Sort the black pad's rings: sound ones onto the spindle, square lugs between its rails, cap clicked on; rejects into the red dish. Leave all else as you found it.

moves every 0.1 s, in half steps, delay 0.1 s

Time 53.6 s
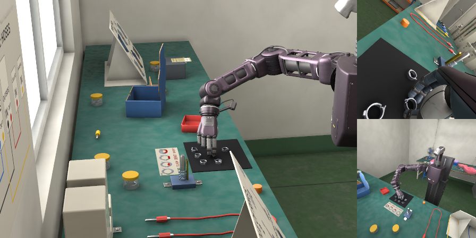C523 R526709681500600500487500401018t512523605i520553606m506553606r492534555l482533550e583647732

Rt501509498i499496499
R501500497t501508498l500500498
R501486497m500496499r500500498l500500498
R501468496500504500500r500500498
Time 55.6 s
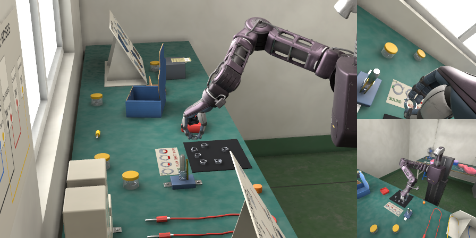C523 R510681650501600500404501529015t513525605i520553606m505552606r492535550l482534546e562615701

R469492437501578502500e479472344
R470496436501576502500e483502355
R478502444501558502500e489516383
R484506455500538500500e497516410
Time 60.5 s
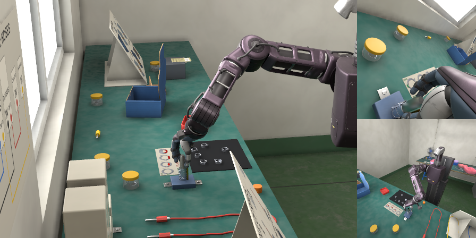C523 R502692633500600500445500583031t513518605i520561606m505561606r492534555l482533550e554620662

R516456556500450500500e522438590
R521490569500428500500
R524506572500420500500e527486637
R524510572500420500500e533504643
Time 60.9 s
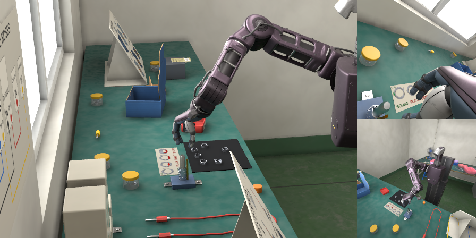C523 R504682643500600500423500564031t513518605i520561606m505561606r492534555l482533550e558608677

R524510572500420500500e542514638
R523512570500420500500e550530637
R523514570500420500500e558538630
R522516571500420500500e563548620
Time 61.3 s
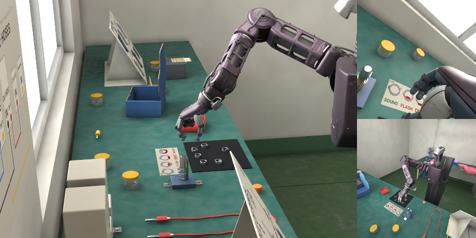C523 R509684657500600500401500515031t513518605i520561606m505561606r492534555l482533550e566610704

R522516571502420499500e565550604
R523518568502420499500e561550584
R520516565500426500500e554548566
R516518562500428500500e546562556
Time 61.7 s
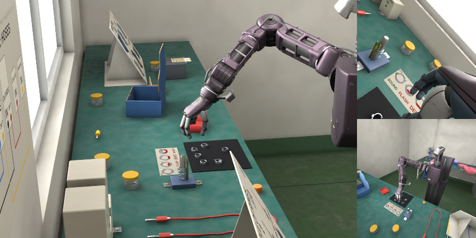C523 R513687670501600500407500463031t513518605i520561606m505561606r492534555l482533550e578619725

R516520562500426500500e541580549
R520524565502422499500
R522526566501418502500
R521528565501416502500
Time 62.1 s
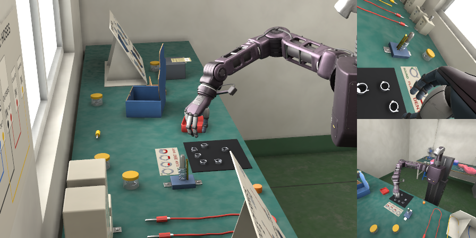C523 R516691683501600500435501424031t513518605i520561606m505561606r492534555l482533550e586633734

R520532561498416501500
R518538555500422500500e477530483
R515540541500440500500e476518481
R509534524501464502500
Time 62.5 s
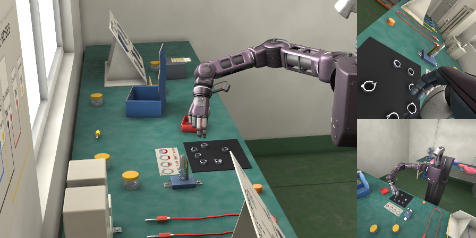C523 R520698695501600499483499401031t513518605i520561606m505561606r492534555l482533550e584642733

R506522511503482501500
hold
hold
hold
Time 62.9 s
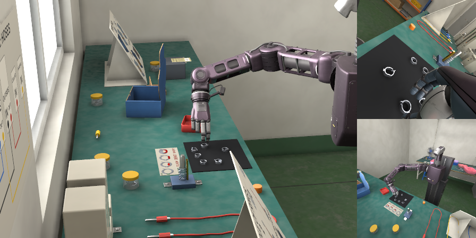C523 R521703699500600500500500400031t513518605i520561606m505561606r492534555l482533550e582643731

R497512492500508500500
R495526487500514500500
R496534489
R500530494
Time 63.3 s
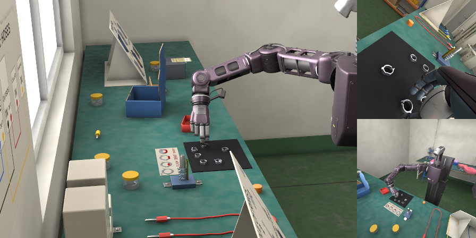C523 R521706698500600500494500400031t513518605i520561606m505561606r492534555l482533550e582645731

R501518497
hold
R501504497502502499500t500501499
Rm500499499
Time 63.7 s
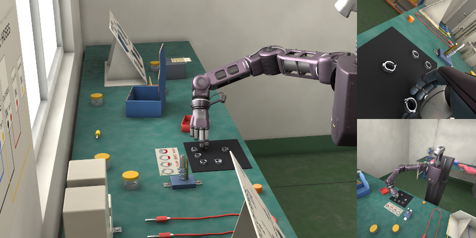C523 R521709697500600500494500400031t513517605i520561606m505561606r492534555l482533550e581646730

R501504497500500500500i500499499
R502502499t500505500i500494500m500495500
R502500499t500504500i500495500
hold
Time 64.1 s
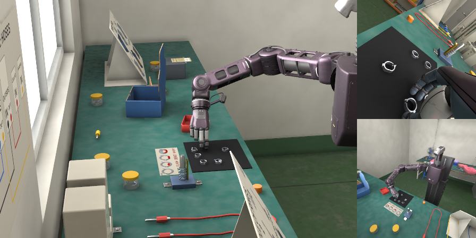C523 R520709697500600500493500400027t513520604i520560606m505558605r492534555l482533550e582647730

Rt500504500i500493499m500495500
Ri499493499m500495500
Rt500503500i499493500m500495500
Rt500504500i499495500m500495500
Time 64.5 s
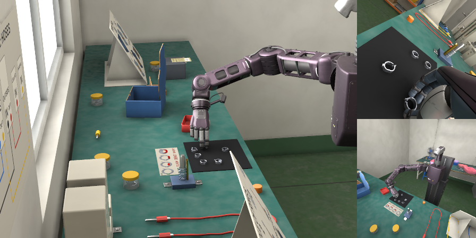C523 R521709697500600500493500400017t513524604i520554605m505553605r492534555l482533550e582647731

Rt500499500i500501500m500497500
Rt500505499i500498499m500499499l500500499
Rt500507498i500497498m500498498r500500498l500500498
Rt500508498i499495499m500497499
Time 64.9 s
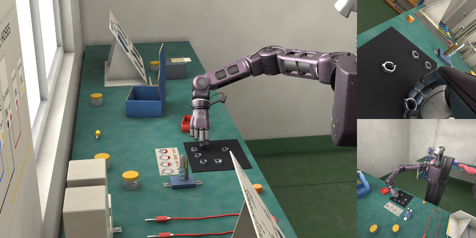C523 R521709697500600500493500400017t513523605i520553605m505552606r492534555l482533550e582646731

R499498498i499496499m500497499r500500497l500500498
R501484497t501506499l500500498
R501464496500504500500r500500498
R497440486500528500500
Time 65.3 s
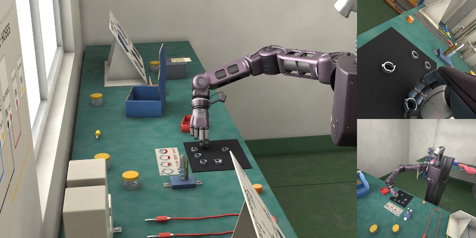C523 R521707697500600500493500400016t512524604i520552605m505551605r492534552l482533547e582646731

R493428475500556500500t501507498r499501498l500501498e534452528
R489426459500574500500e534444524
R488436449500578500500e524442515
R483446436500582500500
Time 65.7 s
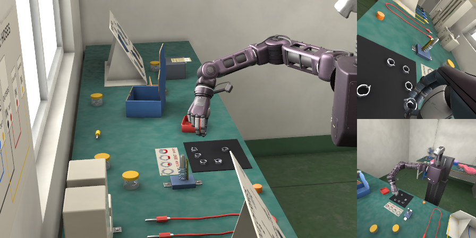C523 R519695692500600501458501409015t513524604i520552605m505551605r491534550l482534545e587638734

R481452430500582500500
R482462428500578500500
R482468428500574500500e468448465
R482474426498576501500e456464454
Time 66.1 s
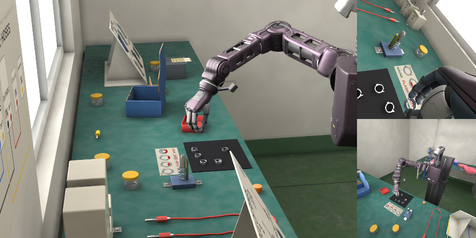C523 R515686680501600501419501442015t513524604i520552605m505551605r491534550l482534545e586626732

R478476423498580501500
R476476422499582503500
R477480419499582503500
R479484418498582501500e426472391
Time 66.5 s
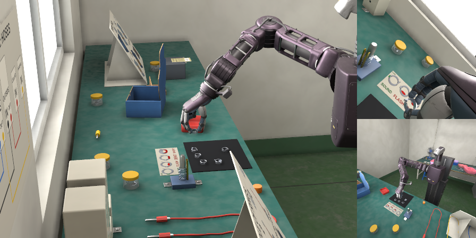C523 R511682665501600500401501490015t513524604i520552605m505551605r491534550l482534545e575619722

R479486418500582500500e432460372
R477488419500582500500e444450352
R479492418500582500500e455460342
R479494418501580502500e469470334
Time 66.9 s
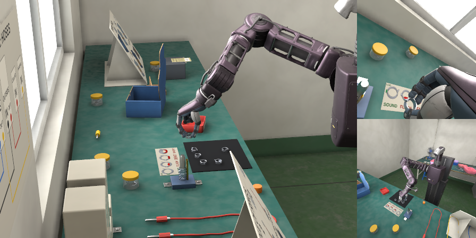C523 R506680650501600500410501543015t513524604i520552605m505551605r491534550l482534545e562612698

R479496420501578502500e477496342
R482500428501562502500e487510366
R487504441500542500500e495516398
R491504465500520500500e500512441
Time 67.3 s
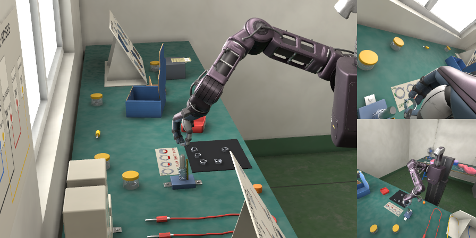C523 R502679636500600500439500579015t513524604i520552605m505551605r491534550l482534545e557610669

Re501504474
R501500497
hold
hold
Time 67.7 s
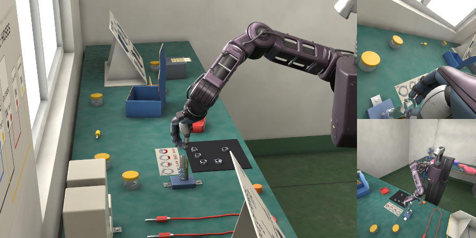C523 R501680633501600500444501583015t513524604i520552605m505551605r491534550l482534545e557611661

R504516501501498502500
R505530502e491520512
R505536502e490526512
R503528501e491524510
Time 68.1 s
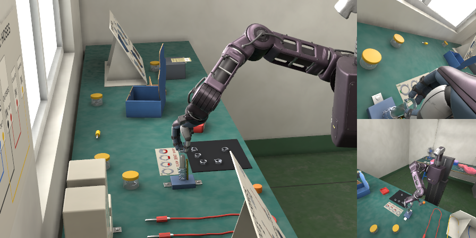C523 R502683633500600500443500582015t513524604i520552605m505551605r491534550l482534545e556613662

R502524499
R504524499
R501524497
R502526499
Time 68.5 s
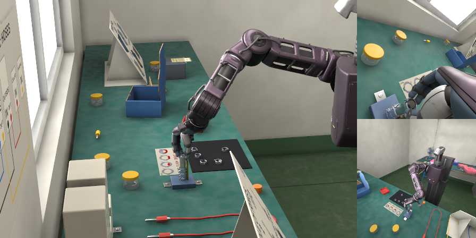C523 R502689633500600500443500582015t513524604i520552605m505551605r491534550l482534545e555617663

R502526499e492526503
R502522499
R502518499
R502514499
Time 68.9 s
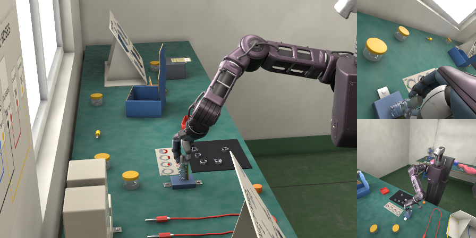C523 R502693633500600500443500582015t513524604i520552605m505551605r491534550l482534545e553621663

R502510499
hold
hold
hold
Rt500503499i500498499m500498499
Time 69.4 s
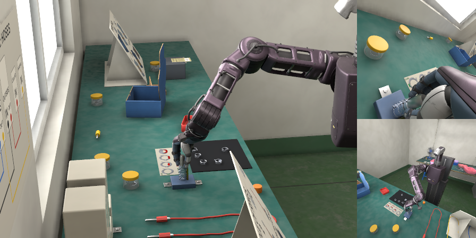C523 R502695633500600500443500582015t513524604i520552605m505551605r491534550l482534545e553623663

Rt500499500i500499500m500499500
Rt500498500i500502500m500502500
Rt500496500i500505500m500505500
Rt500494500i500509500m500510500r500500501l500500501
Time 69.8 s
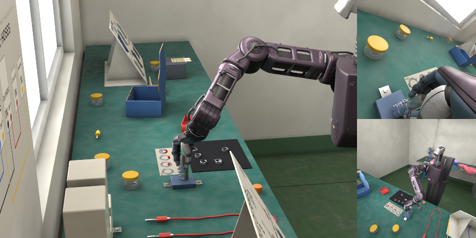C523 R502695633500600500443500582018t513522604i520553605m505552605r491534550l482534545e553623663

Rt500496500i500507500m500508500r500500502
Rt500498500i500504500
Rm500501500r500500502l500500501
Rl500500501
R501498497r500500502l500500501
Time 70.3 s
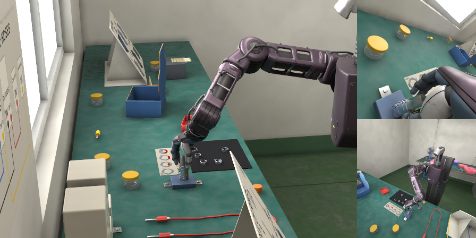C523 R502695633500600500443500582031t512518604i520561605m505561605r491534553l481534547e553623663

R501486497l500500501
R502468499r500500502l500500501
R507446508500494500500l500500501
R515430522500482500500
R525440544500464500500r500500501l501500501e522430573
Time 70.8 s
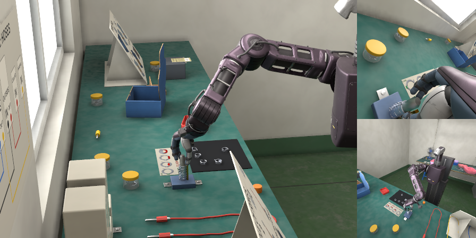C523 R502690633500600500442500581031t512518604i520561605m505560605r491534555l481534548e554619664

R532474565500444500500e529438602
R541510579500428500500e531462625
R545528582500422500500l500499501e532498646
R545536577499420498500e538522650
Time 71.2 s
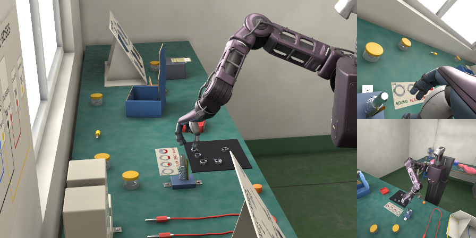C523 R507684644499600500418499558031t512518604i520561605m505560605r491534555l482534549e559608682

R543544576499420498500e545550652
R541550570500422500500e555566644
R539556567500422500500e561586631
R530558553500432500500e555580599
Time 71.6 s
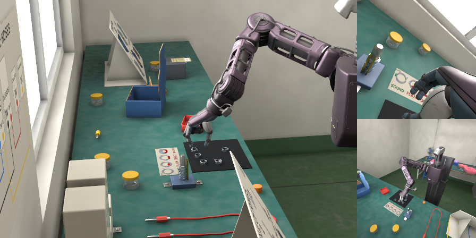C523 R516692659500600499400500508031t512518604i520561605m505560605r491534556l482533550e567616711

R519554536500448500500
R510538516501470502500
R503520503
hold
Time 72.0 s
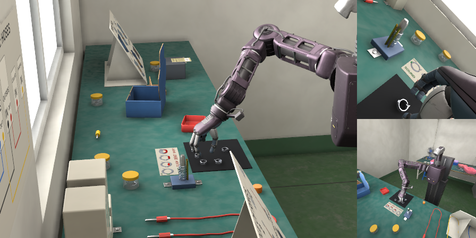C523 R520702667500600499404500472031t512518604i520561605m505560605r491534556l482533550e575627724

hold
R502498499
R501500497
R496512495501504497500
R490524491501506497500
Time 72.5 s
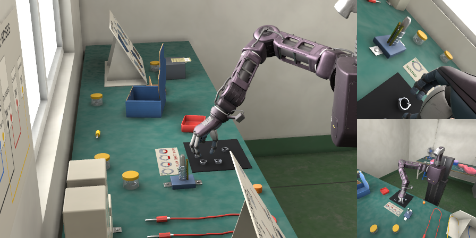C523 R520703667500600499404499471031t512518604i520561605m505560605r491534556l482533550e576628725

R490532491
R496530495
R501518497
R502506499
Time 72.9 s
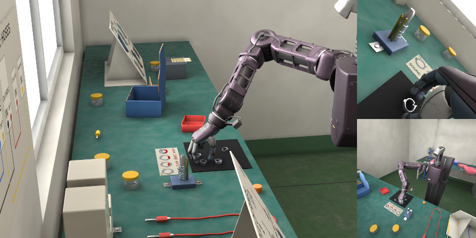C523 R518708666501600500404501474031t512518604i520561605m505560605r491534556l482533550e573632723

hold
hold
Rt500505500i500495500m500495500
hold
R502500499i500495500m500495500
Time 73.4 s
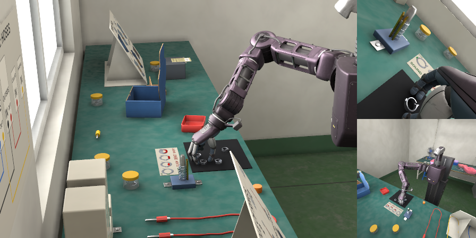C523 R518709666500600500404500474029t513518604i520560605m505560605r491534556l482533550e573633723

R502500499t500504500i500494500m500495500
Rt500504500m500495500
Ri500493500m500495500
Rt500504500i499493499m500495500
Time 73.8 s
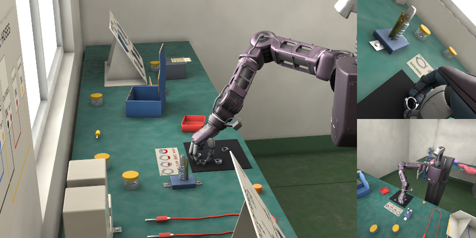C523 R518709666500600500404500474018t513524604i520556606m505554605r491534556l482533550e573632723

Rt500499500i499492499m500500499
Rt500502499i499496499m500498499
Rt501507498i499496499m500497499r500500499l501500499
Rt501509498m500496499r500500497l501500498
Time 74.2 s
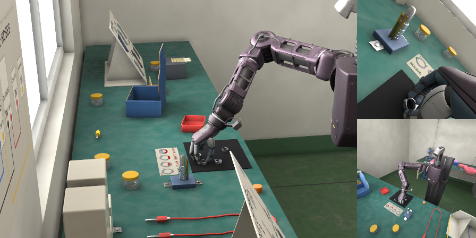C523 R518709666500600500404500474017t512523605i520552606m505552605r491534556l482533550e573632723

R501492497
R501476497t500507499l500500498
R501448496500486500500r500500498l500500498
R500420489502458499500r500500498e521454511
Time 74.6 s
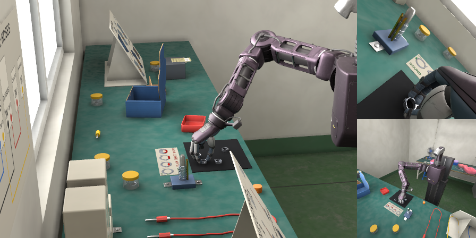C523 R518707666501600500404501474015t513524604i520552606m505551605r492534553l482533548e573631723

R496402472500434500500e519448506
R486396450499424503500e502452487
R475406426499422503500t501507498r500501498l500501499
R466426406499422503500
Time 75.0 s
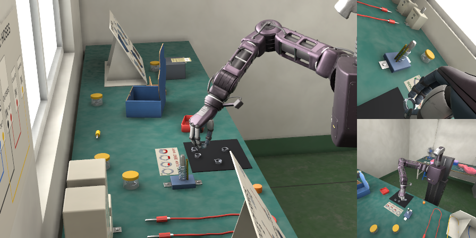C523 R517690662501600500419501442015t512524605i520552606m505551605r492534551l482533546e576622723

R460450402498422501500
R457468405498420501500
R459482417500420500500
R461490427500420500500
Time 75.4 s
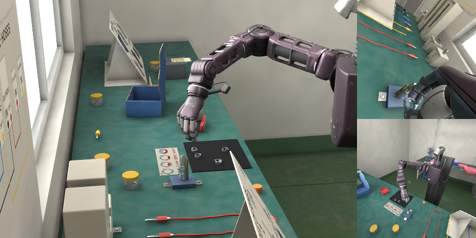C523 R509679644500600500458500409015t513524605i520552606m505551605r492535550l482534545e565626711

R467500444502430499500e449532389
R476510462503448501500e467520410
R486512480503468503500e483508440
R495508491
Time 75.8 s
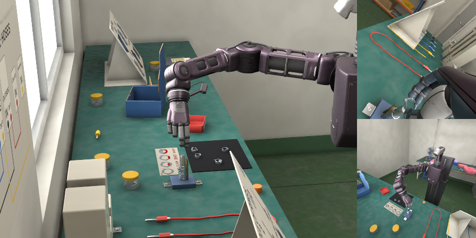C523 R502679633501600500503500400015t513524605i520552606m505551605r492535550l482534545e554633692

hold
hold
hold
R499518498498500501500
R497532499
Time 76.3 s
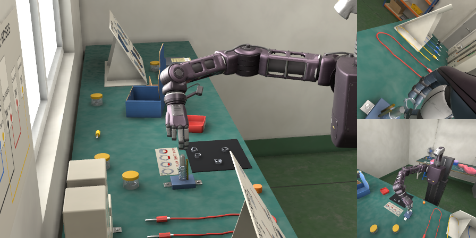C523 R502680632500600501510501400015t513524605i520552606m505551605r492535550l482534545e554634688

R498538501
R500528500
R503524497
R503524497
